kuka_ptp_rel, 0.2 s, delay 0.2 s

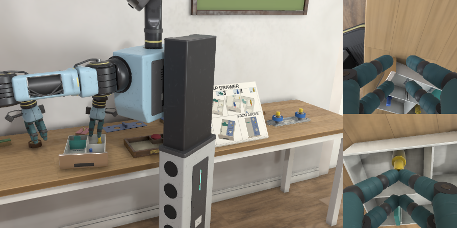R joints 78 29 -102 107 68 -69 -46, 415 -36 80, 12 11 -99, -63 78 0, 0, tips 19 -7 130, 19 5 130, -19 4 131, -19 -7 131. L joints 87 65 -98 112 -87 75 26, 424 241 150, -4 -16 -99, 95 -32 1, 14, tips 18 15 131, 19 -16 131, -19 -15 131, -19 15 131. Torso joints 656. Base. Camera -706 956 669, 55 -78 -32, -81 -58 2

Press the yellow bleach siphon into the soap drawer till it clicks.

R: PTP_REL {A1 0.47, A2 0.38, A3 0.38, A4 1.07, A5 0.20, A6 -0.67, A7 0.45}
R: GRIP(11.2)
R: SET_thumb({thumb_x 0.0, thumb_y -10.7, thumb_z 2.3})
R: SET_index({index_x 0.0, index_y 14.5, index_z 3.9})
R: SET_middle({middle_x 0.0, middle_y 15.4, middle_z 3.9})
R: SET_ring({ring_x 0.0, ring_y -13.4, ring_z 4.0})
L: PTP_REL {A1 0.07, A2 0.42, A3 0.01, A4 0.62, A5 -0.14, A6 -0.03, A7 0.21}
L: GRIP(14.4)
